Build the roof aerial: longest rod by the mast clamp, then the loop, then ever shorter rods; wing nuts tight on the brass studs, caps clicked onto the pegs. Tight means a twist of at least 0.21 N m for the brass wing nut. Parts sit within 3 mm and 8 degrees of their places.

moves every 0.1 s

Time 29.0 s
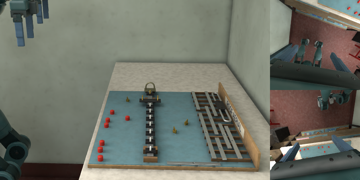C520 R415564535500600499497501600110e352502493 L411561611500600500502500400110e405519685

hold
B501499502
B502496507
B504492514
B507487521
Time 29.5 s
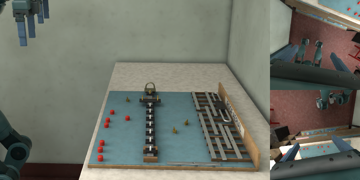C520 R417564535500600499496501600110e355502492 L411561611500600500504500400110e404519685

B509483528
B511480535
B513477542
B516473547
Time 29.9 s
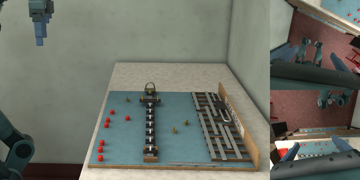C520 R427564536500600499488501599110e371502488 L415561612500600500512500401110e401519685

B517470552
B519468556
B520466560
B521464564
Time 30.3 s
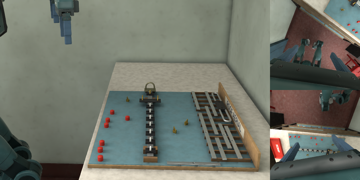C520 R448564542500600499470501595110e399502485 L423561614500600500530500404110e397520684

B522463566
B523462568
B523461568
B523461568
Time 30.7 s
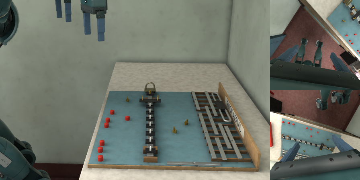C520 R469564552500600499452501588110e433502487 L431561619500600500548500412110e392520682

B523462567
B523463566
B522464564
B520465561
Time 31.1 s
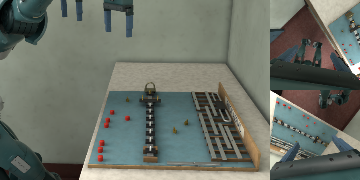C520 R486564565500600499438501579110e465502495 L437561623500600500562500421110e388520679

B519468557
B517470553
B516473548
B513476542
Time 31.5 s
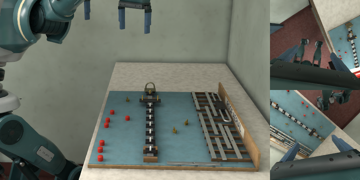C520 R502564580500600499425501566110e489502506 L443561630500600500575500434110e384520676

B511480535
B509483529
B507487522
B505491515
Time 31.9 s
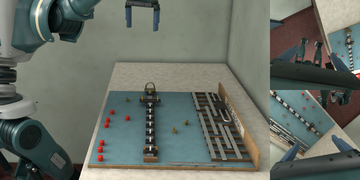C520 R508564589500600500420501559110e502502514 L445561633500600500580500440110e383520674

B502496508
hold
hold
hold
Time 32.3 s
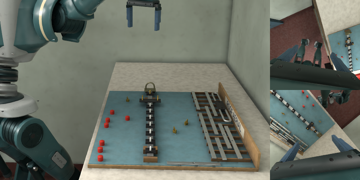C520 R509564591501600500419501558110e504502516 L445561634500600500581500442110e382519673

hold
hold
R501500499
R504500497500501499500
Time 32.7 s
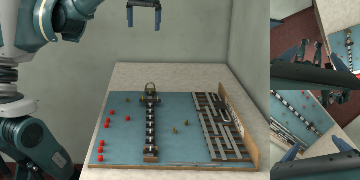C520 R509564590500600500419501558110e504502516 L445561634500600500581500442110e382519673

R507501495500503499500e497499496
R510502492500504498500e495498494
R514502488500506497500e494498491
R517502485500507497500e494499489
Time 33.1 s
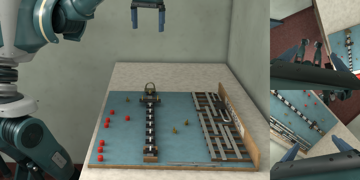C520 R514564586504600500423503564110e503502513 L445561634500600500581500442110e382520673

R520503482500508497500e493499487
R522504478499509497500e492500485
R523505474499510496500e490501483
R524506471500511496500e489502482
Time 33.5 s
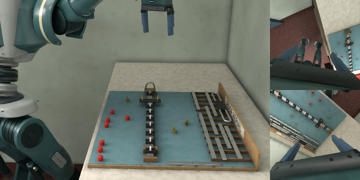C520 R522566578508600499431506572110e499502507 L445561634500600500581500442110e382520673

R524507468500512496500e489503480
R523509465500512497500e489504480
R522511463500513497500
R520513461500513498500
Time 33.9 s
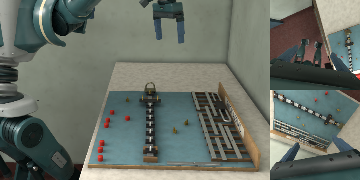C520 R533570562512599498448508585110e494504497 L445561634500600500581500442110e382519673

R517516460500513499500e488510479
R514519460500512499500e488513479
R510521461500511500500e489515479
R507523463500511501500e489515480
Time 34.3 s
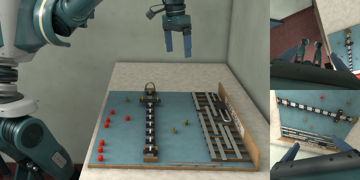C520 R538578545512599497463507593110e489510488 L445561634500600500581500442110e382520673

R504525465501510502500e490516482
R502527468501509502500e491518483
R499527471501509502500e492518485
R496528475501508503500e493518486
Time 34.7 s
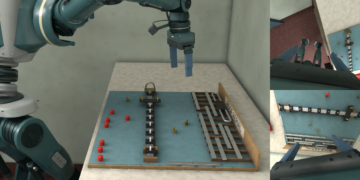C520 R539589532508600498476504597110e485517481 L445561634500600500581500442110e382520673

R495527479501507503500e494518488
R494526482501505503500e495517490
R493524485501504503500e495516491
R493522488501504502500e496514493
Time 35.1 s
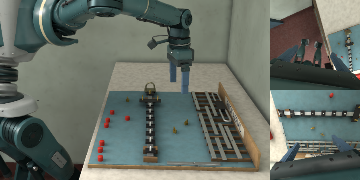C520 R536600525503600499483501599110e483524476 L445561634500600500581500442110e382519673

R493519491500503502500e497514494
R494516494500502502500e498511496
R495512496500501502500e499509497
R496509497501501501500
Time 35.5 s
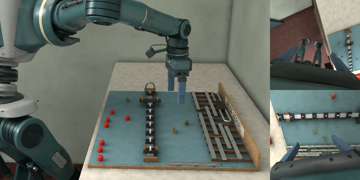C520 R534606522500600500486500599110e481529474 L445561634500600500581500442110e382520673

R498505498501501501500
hold
hold
hold
R500504500499500500460
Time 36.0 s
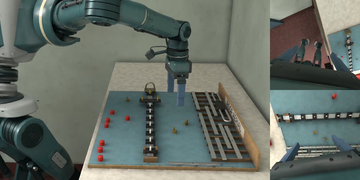C520 R533607522500600500487500599110e481529474 L445561634500600500581500442110e382519673

R500510500499500500460
R500519500500500500460
R500527499500500500460
R500535499500501500460
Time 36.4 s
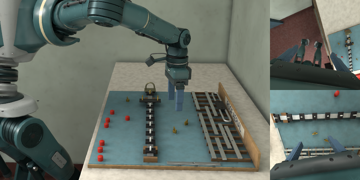C520 R533613522500600500487500599086e484530475 L445561634500600500581500442110e382519673

R501538499500501500460e514510506
R501534499500501500462
R501526500
R500516499
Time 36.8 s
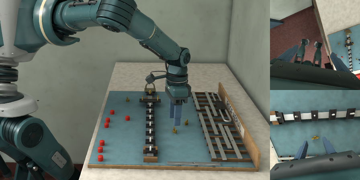C520 R534629522499600500488500599045e489533478 L445561634500600500581500442110e382519673

R500508500
R500503500
hold
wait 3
R501501500
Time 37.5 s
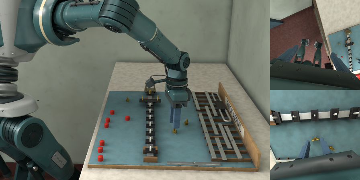C520 R534631521500600500488500599034e490534479 L445561634500600500581500442110e382519673

R501503500
R501507500
R501509500
R501510501
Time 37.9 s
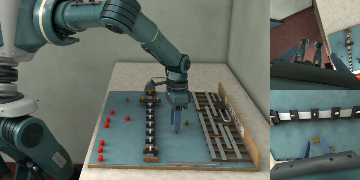C520 R534633521500600500488500599034e492534479 L445561634500600500581500442110e382519673

R500509501
R500507500
R500504500
hold
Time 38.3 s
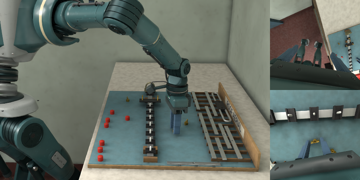C520 R534636522500600500488500599034e493535480 L445561634500600500581500442110e382519673

hold
R500500500500500500465
hold
hold
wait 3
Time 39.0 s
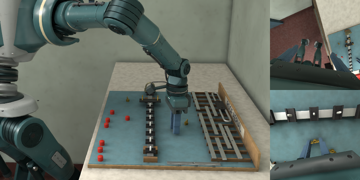C520 R534636522500600500488500599027e493535480 L445561634500600500581500442110e382519673

hold
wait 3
R500499499500503500500
R500497499500506500500
R500495498500513500500
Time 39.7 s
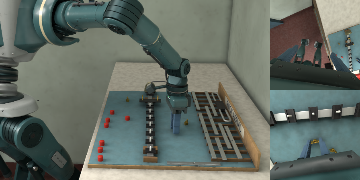C520 R534636522500600500491500600027e493535480 L445561634500600500581500442110e382519673

R500494497500520500500
R499494496500528500500e494500496
R499495496500533500500e494499496
R499496496500536500500e495498497
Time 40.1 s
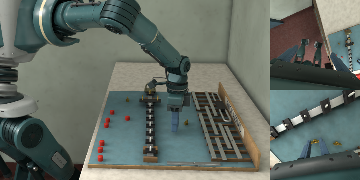C520 R534633520500600500529500596027e491534479 L445561634500600500581500442110e382520673

R500497496500537500500e497498498
R500499495499537500500e498501498
R500500495499537500500
R500501496500537500500
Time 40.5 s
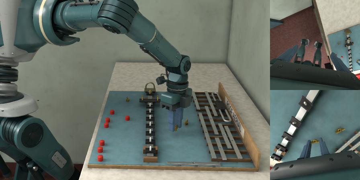C520 R534633518499600499574501568027e490534478 L445561634500600500581500442110e382519673

R499501496500537500500
R499501495500537500500
R499501495500536499500
R500503496500531499500e498501499
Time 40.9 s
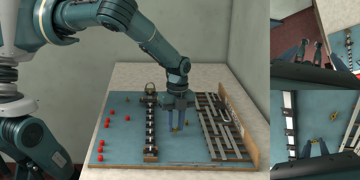C520 R534633517499600500596501527027e489532478 L445561634500600500581500442110e382519674

R500505496500525500500e499502499
R500506497500517500500e502504501
R500506499500509500500
R500505500500503500500
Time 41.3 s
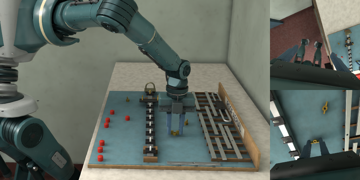C520 R534635515500600500600500495027e489533478 L445561634500600500581500442110e382519673

R500504500
hold
hold
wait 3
R499501500500500500510
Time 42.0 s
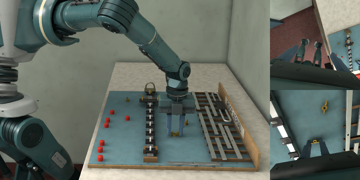C520 R534636515500600500600500494027e490534478 L445561634500600500581500442110e382519673

R500501500500500500508
hold
hold
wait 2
R500497500
